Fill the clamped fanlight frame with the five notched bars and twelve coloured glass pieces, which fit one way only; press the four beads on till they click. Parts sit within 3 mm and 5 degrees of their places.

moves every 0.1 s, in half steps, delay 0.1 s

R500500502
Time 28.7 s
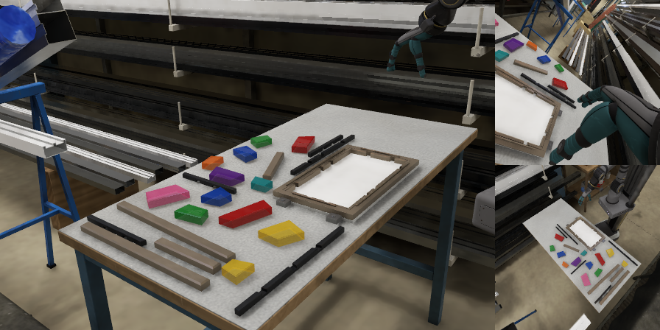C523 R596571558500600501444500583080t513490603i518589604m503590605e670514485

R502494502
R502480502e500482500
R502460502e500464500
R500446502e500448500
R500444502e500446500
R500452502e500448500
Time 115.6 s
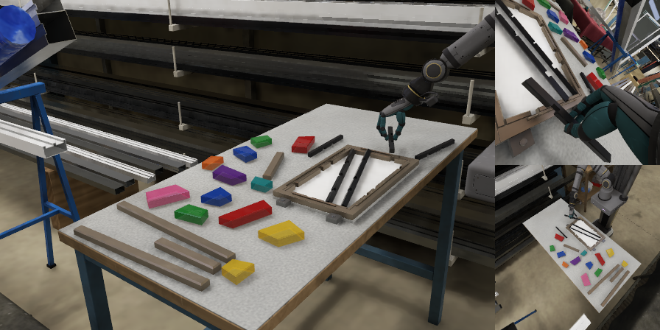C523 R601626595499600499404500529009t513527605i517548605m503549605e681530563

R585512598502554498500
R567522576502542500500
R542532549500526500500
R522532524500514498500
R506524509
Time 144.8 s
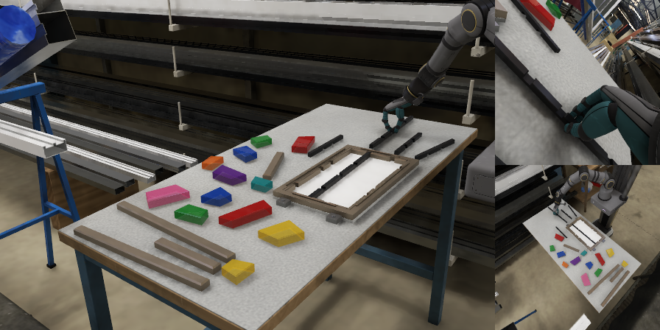C523 R614637642500600500419500559007t513527605i517547605m504547606e644540568

R488442475
R476454453500502500500
R462474422e500438457
R449488395500504500500
R440496375t502515495m500494497
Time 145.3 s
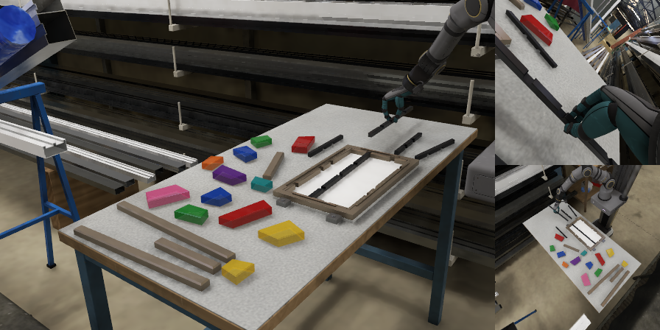C523 R611628635500600501420500560007t513527605i517547605m504547606e643531562

R436498366498504500500
R435498361498504500500
R435500359498504500500
R435500359498504500500
R435502359498504500500
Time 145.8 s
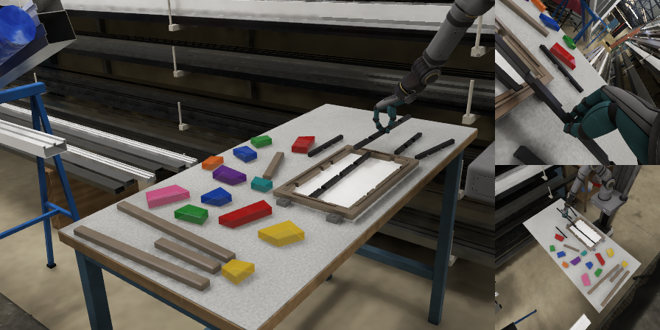C523 R597627607500600501422499562007t514527605i517547605m503547605e643519550

R435500361
R434500363500504500500
R432498363500504500500
R432498363500506500500
R434498363
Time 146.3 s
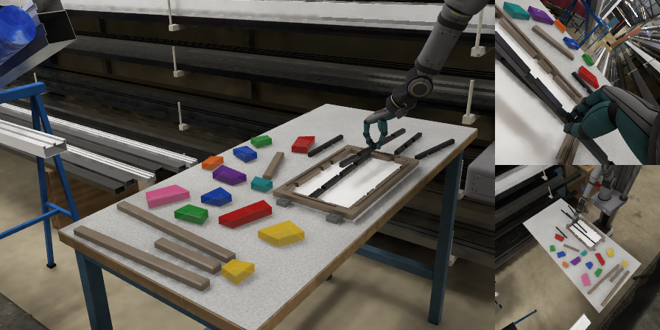C523 R581627574500600501423499564007t514527605i517547605m503547605e628514524

R437498370500504500500
R446502390
R457506415500502502500
R473512448
R489516473
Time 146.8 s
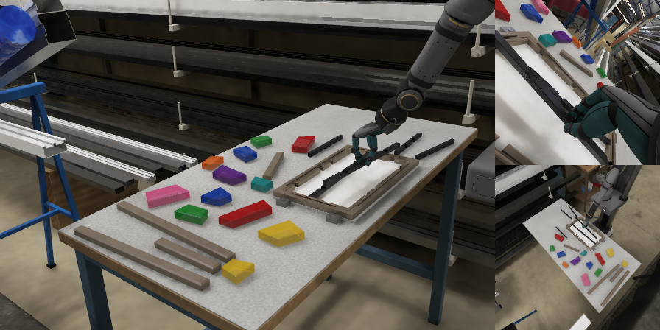C523 R570628550500600500425499566007t514527605i517547605m503546605e623517504

R496512491
hold
R500500500500500500500
hold
hold
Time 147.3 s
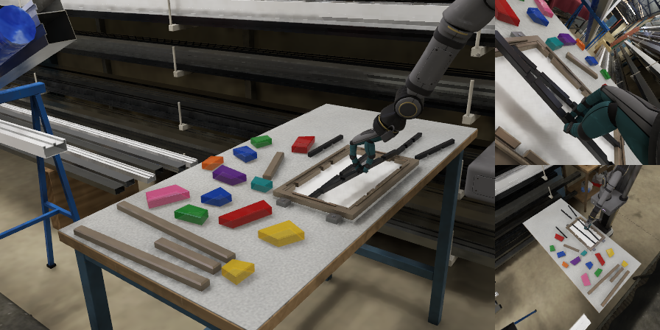C523 R569630547499600500425499567007t514527605i517547605m503546605e622518502

R502502502500496498500
R502506502502494498500
R502510502503492496500
R502512502
R502510502500496498500
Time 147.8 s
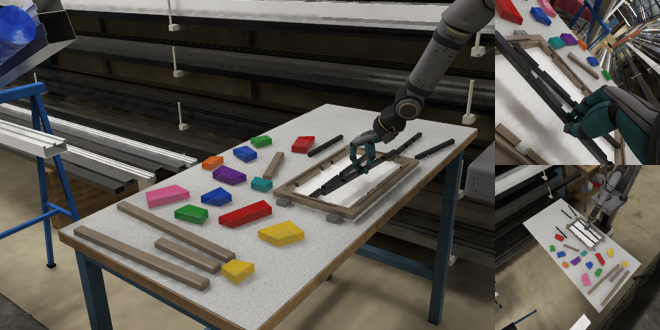C523 R569631547500600502424499564007t514527605i517547605m503546605e621519503

R502508502
Rt500515495i500491497m500494497
hold
hold
hold
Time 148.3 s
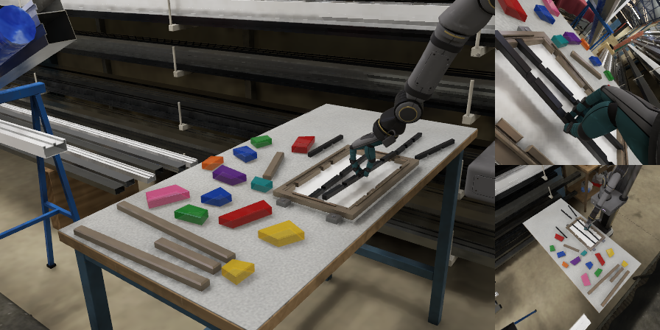C523 R569633547501600502422500563007t513527605i518547606m503546605e620520504

hold
R502498502
hold
R501498504
hold
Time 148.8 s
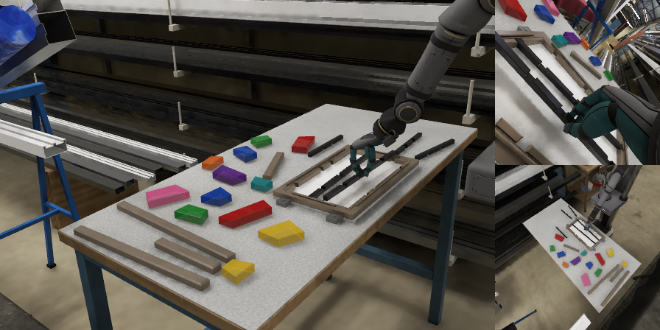C523 R569633547501600502422500563007t513527605i518547606m503546605e620519504

hold
hold
R502502500499500504500
R502504498499500506500
R502508498499500506500
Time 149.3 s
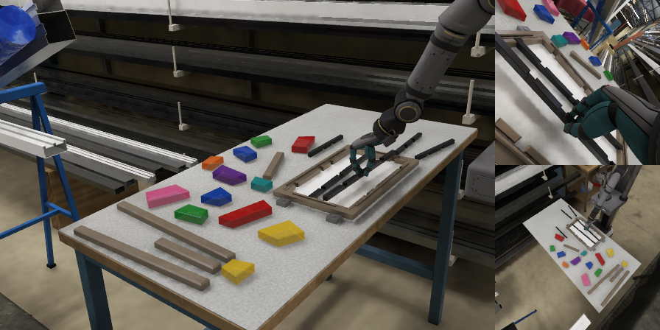C523 R569633548500600502422499563007t513527605i518547606m503546605e620520504

R500510498
R500512500
R500510502
hold
hold
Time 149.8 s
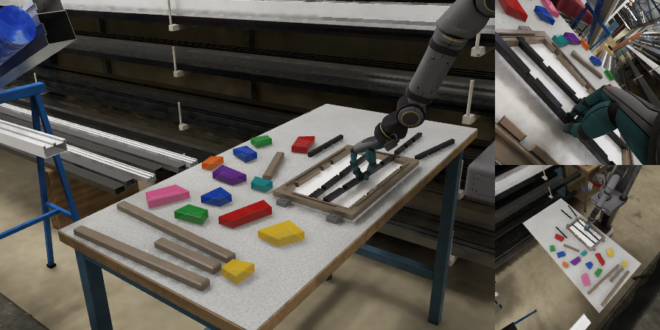C523 R569635547498600501422498563007t513527605i518547606m503546605e619521504

hold
R502504502e495506493
R502508502e491508494
R502510502
R502506500
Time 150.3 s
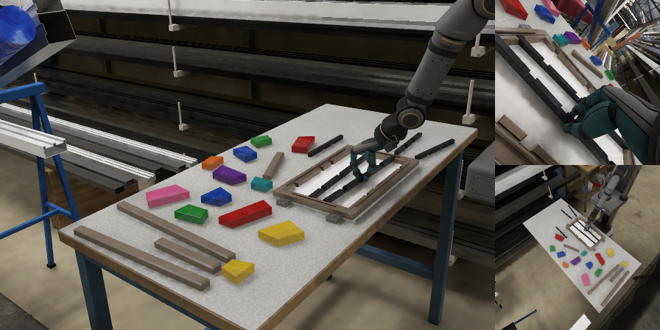C523 R569637547498600501422498563007t513527605i518547606m503546605e617522504

R502504500
hold
hold
hold
R500500502t500511496i499493497m501495497
Rt500504499i500498499m500498499
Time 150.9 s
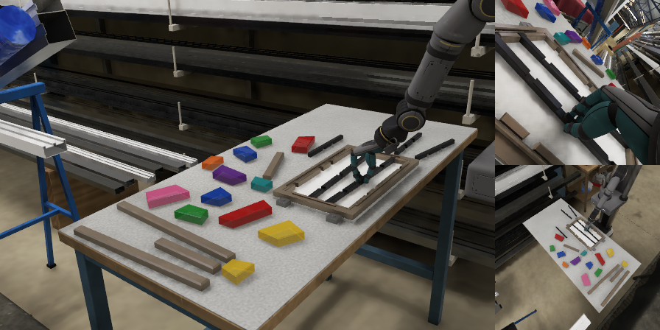C523 R569637547498600501422498563007t513527605i518547606m503546605e617523504

R500488502t500499500i500501500m500501500
R502472502t500499500i500501500m500502500
R505456507t500499500i500502500m500502500
R513450517t500498500i500502500m500502500
R529462538500504500500t500494500i500508500m500508500
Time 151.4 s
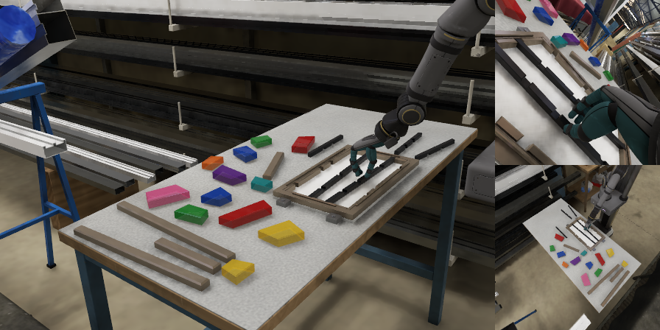C523 R569633548498600501422498563011t513525605i518549606m503549605e619520504

R551476565500506500500t500490500i500512500m500512500
R575490589498508500500t500494499
R592496605498510500500
R605500610498510498500
R612500609500510498500
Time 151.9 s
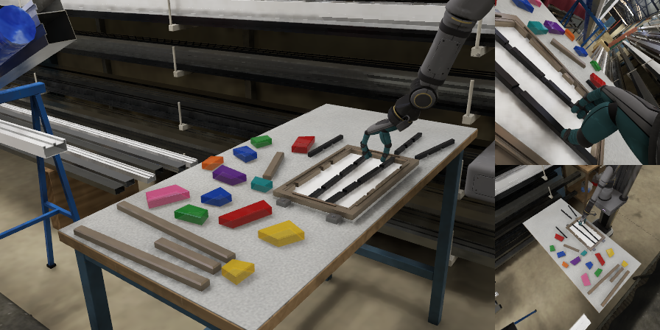C523 R585629566498600501426498567031t513517604i518561606m503561605e627513519

R619500604500510498500e537494572
R622500598500512500500e538496566
R627500591498512500500e539500562
R630498586498512500500
R631500580498510498500
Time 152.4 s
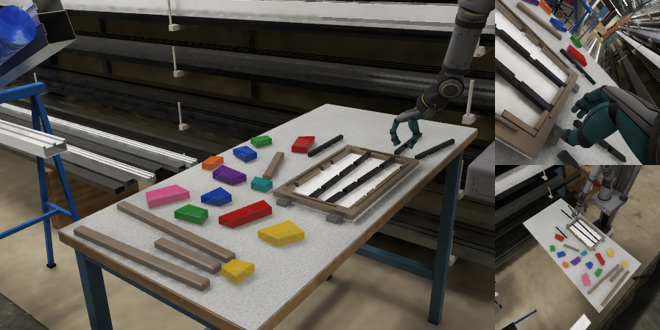C523 R609629585499600501431499573031t513517604i518561606m503561605e634513531

R629500573500510498500
R611506558500508498500
R590512541500508500500
R556520525
R528524513
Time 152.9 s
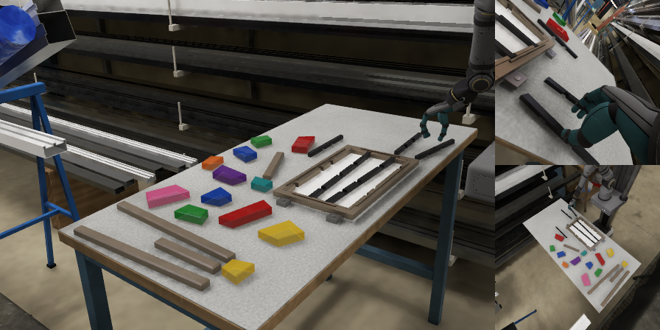C523 R634630599499600500437499577031t513517604i518561606m503561605e642515544

R509518506
hold
hold
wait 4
R498500500
hold
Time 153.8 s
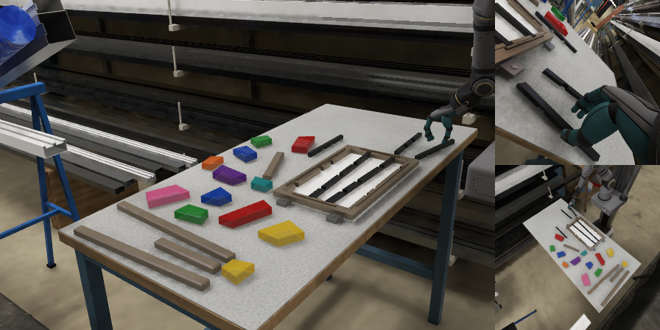C523 R635633599499600501437499577031t513517604i518561606m503561605e641517547

hold
hold
R498518502t500502500i500495499m501497500
R498536502498500498500t500504500i500493499m501495500
R498542502m500495500
R500534502t499503500i500496500m500495500
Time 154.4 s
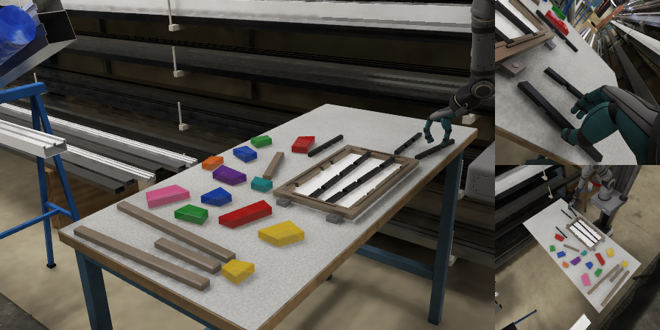C523 R635635599499600500437499577026t513519604i518557605m504558605e639519548

Rt499503500i500497500m500495500
Rt500503500i500496500m500495500
R500502500t500503500i500496500m500495500
Rt500503500i500496500m500495500
Rt500503500i500496500m500495500
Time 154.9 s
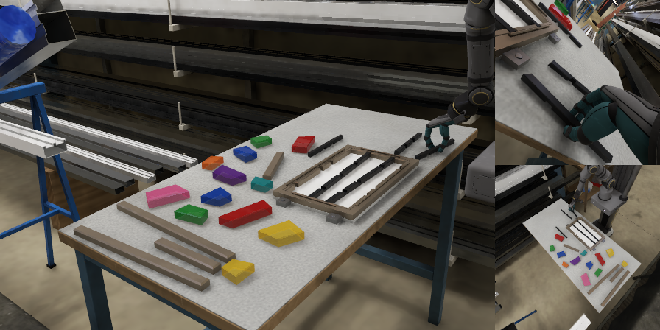C523 R635640599500600500437500577014t513524604i518550605m504550605e637523551

Rt500504500i500496500m500495500
Ri500496500
Rt500501500i499499500m500499499
Rt501506498i499497498m500497498
Rt501512497i499494497m500496498
Rt501513496i499492497m500495498
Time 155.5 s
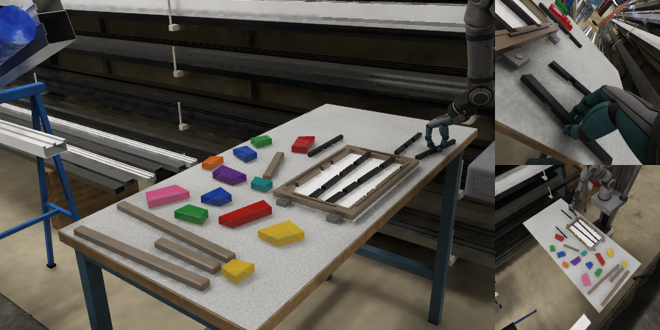C523 R635640599500600500437500577008t513526604i518547605m503547605e637523551

Rt501513496
Ri500492497m500494498
R500498500
R500486500e500492490
R500472500
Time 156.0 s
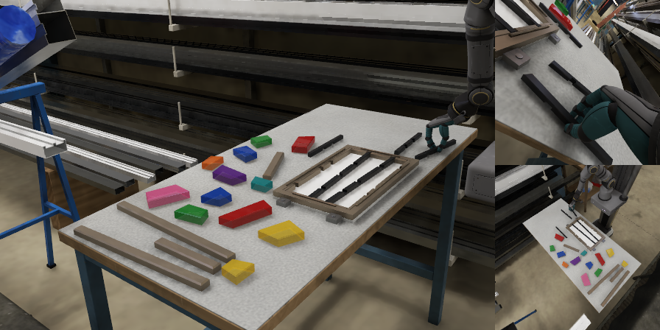C523 R635640599500600500437500577007t513527604i518547605m503546605e637523551

R498452502
R494442499500496500500
R481444492500482502500
R465458481500464500500
R440476470500440500500
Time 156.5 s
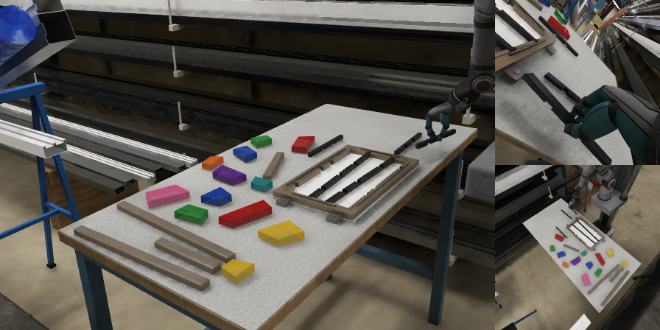C523 R633630598500600500432500574007t513527604i518546605m503546606e641516545

R420490460500420500500
R407498454500408500500
R401500451500402500500
R400500448498400500500
R400500448498398500500
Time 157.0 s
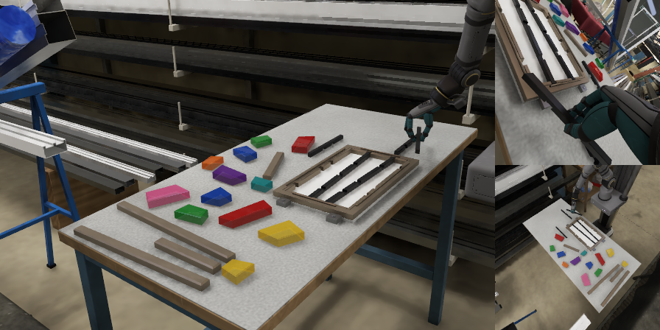C523 R613628588500600501401500514007t513527604i518546605m503546606e639516544

R402500447498398500500
R400500446500398502500e445536502
R400498446500400502500
R400498448500400502500
R402500449500402500500
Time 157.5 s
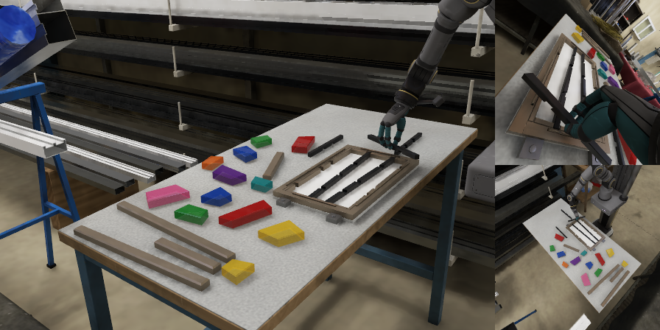C523 R592628577500600501419500441007t513527604i518546605m503546606e628524544

R407500452500406500500
R420504458500420500500
R439506468500438502500t500513496m501495497
R463512481500462502500
R481514490
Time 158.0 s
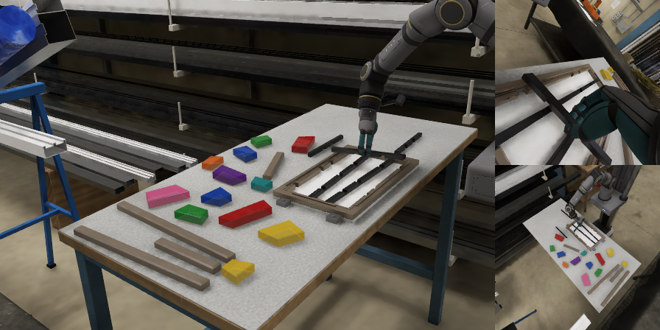C523 R576629568500600500463500407007t513527604i518546605m503546605e618534543

R494512497500494500500
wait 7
R502498500
hold
hold
hold
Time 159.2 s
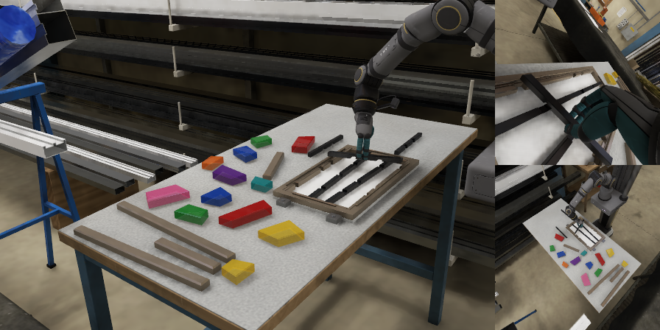C523 R575630568500600500465500406007t512527604i518546605m503547605e617535544

R502510502498498500500
R504520503498498502500
R504526503498498502500
R502524500
R502520500
R500518500
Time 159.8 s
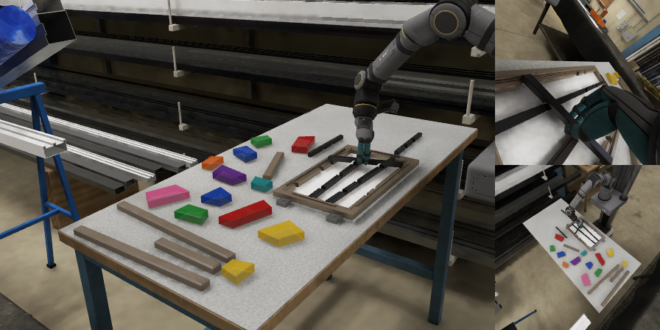C523 R575635568499600499466499406007t512527604i518546605m503547605e616538545

R502514502
R500510502
hold
R500502500
hold
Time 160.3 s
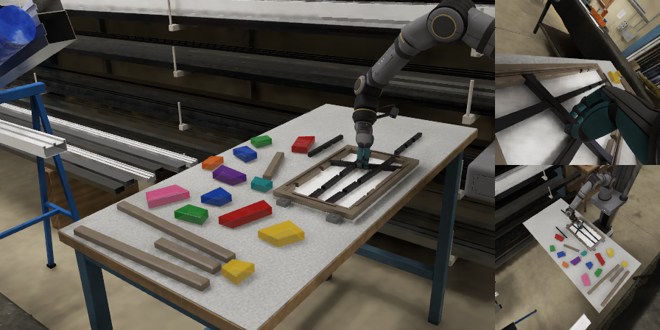C523 R575637568499600499466499406007t512527604i518546605m503547605e616540546

hold
hold
R502500500t500510497i499495498m500496498
Rt500503499i500498499m500499499
R502488500t500499500i500501500m500501500
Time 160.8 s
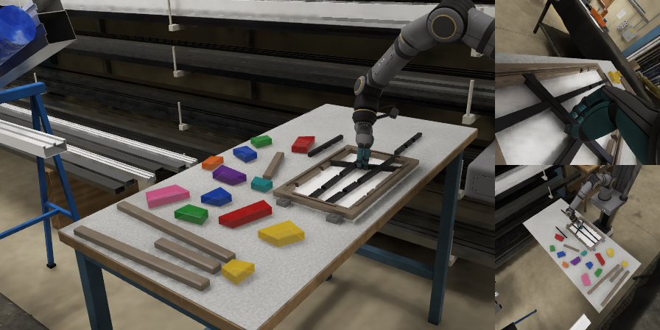C523 R575638568499600499466499406008t512526604i518547605m503547605e616540546

R502472502t500499500i500501500m500501500
R503456505500504500500t500498500i500502500m500502500
R508450510500510500500t500498500i500502500m500502500
R524460525500528500500t500494500i500508500m500509500
R539474540498550500500t500492500i500512500m500512500
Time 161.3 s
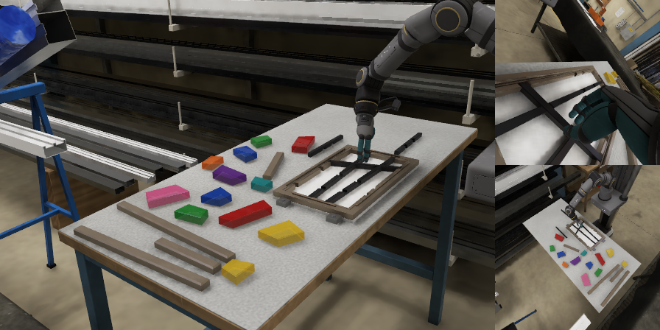C523 R576631569499600499463499407013t512524604i518550605m503550605e617536545

R558488560498572500500t501495500
R570496572500588500500
R577498580500598498500
R578500582500602498500
R578500582500602500500
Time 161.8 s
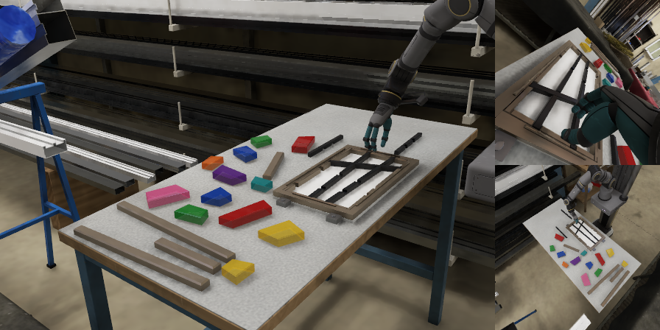C523 R591628584499600500414499450031t513517604i518561605m503561605e627527547

R580500582500602500500
R580500582500600500500
R580498582500600498500
R578498580500600498500
R575500575500596498500
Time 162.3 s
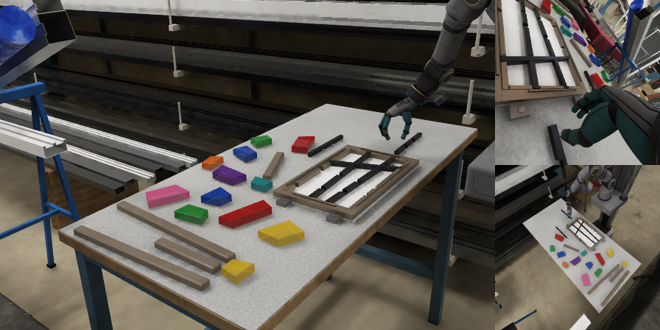C523 R608628602499600500403499523031t513517604i518561605m503561605e634522549

R563506565500582500500
R548512550500562500500
R529520532500538500500
R515522517500520498500
R505518507
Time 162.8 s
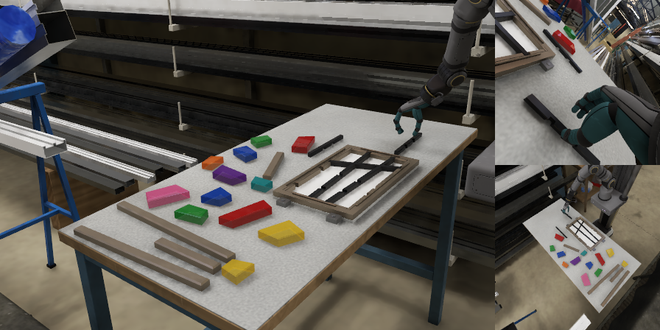C523 R617631612499600499421500562031t513517604i518561605m503561605e636522550

hold
hold
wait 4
R498500500
hold
hold
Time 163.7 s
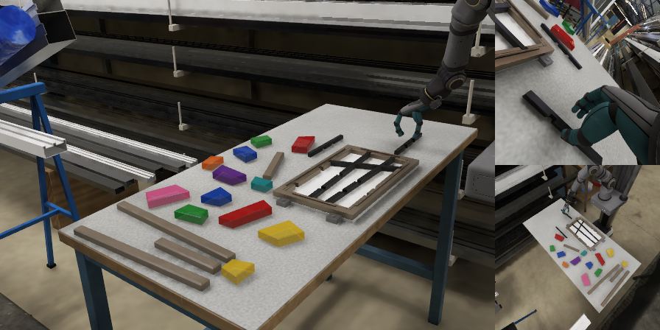C523 R618633612500600500422500563031t513517604i518561605m503561605e635524551

hold
R488508512500498502500
R478518520502496502500
R478526520
R488526512
R495520503
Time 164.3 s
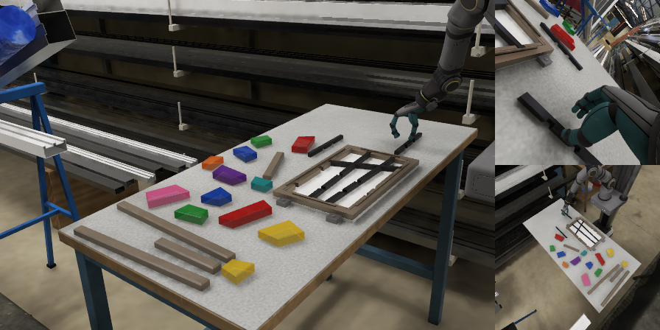C523 R615635615499600500421499562031t513517604i518561605m503561605e634527553

R500516500
R502510498t500501500
R505508497
R507508495
R509508494
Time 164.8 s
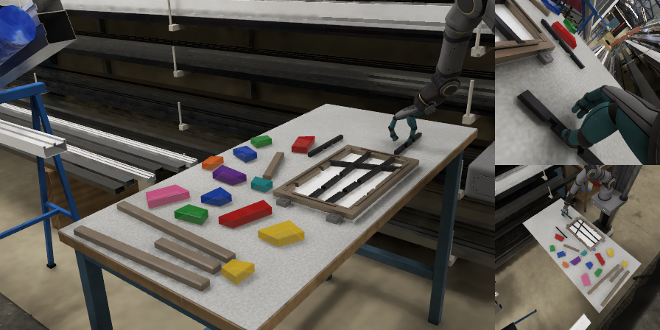C523 R615637615499600501421499562030t513518604i518561605m503561605e633528554

R509508494t500499501
R507508493
R507506495
R507506495
hold
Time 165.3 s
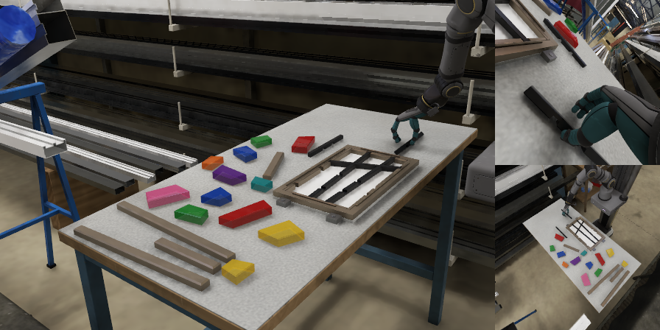C523 R616638613499600500421499562032t512517605i518561605m503561605e634528554

R505500497
R507498495
R512496492
R512496490
R512498492
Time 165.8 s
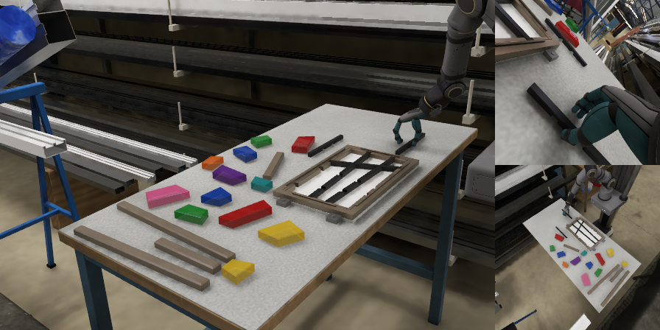C523 R618638612499600501421499562031t513517605i518561605m503561605e634527554

R507500493
R507500495
R507498495
R509496496
R509494494
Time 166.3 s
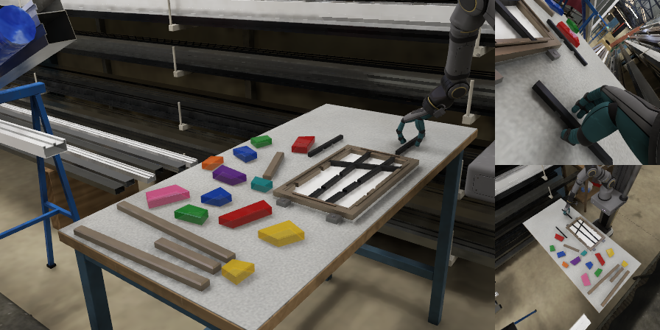C523 R620638611499600501421499562031t513517605i518561605m503561605e635527554

R509494494
R509494494
R509494494
R509494494
R509494494
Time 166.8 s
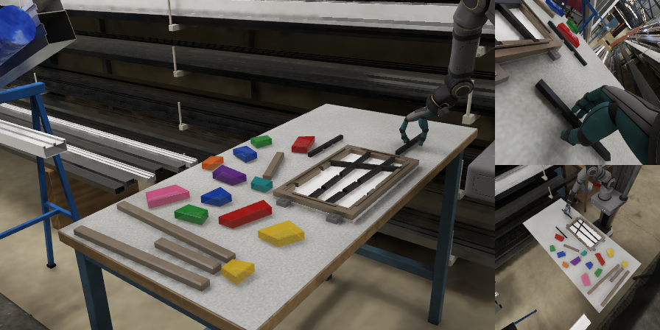C523 R622637609499600501421499562031t513517605i518561605m503561605e636525553

R507492495
R502488498
R491482506
R481476515
R481480515
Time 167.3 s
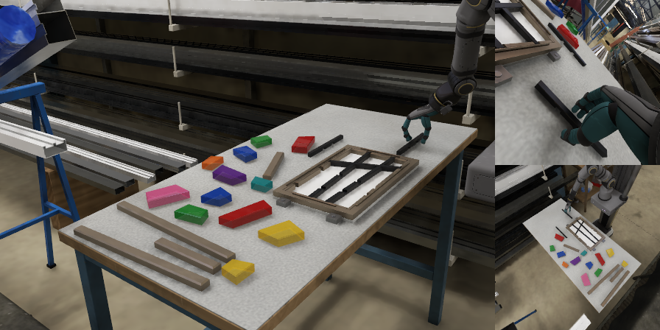C523 R623635609499600501421499562031t513517605i518561605m503561605e637524552

hold
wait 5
R502500500
hold
hold
R498520502498502500500t500506500i500496501m500495500
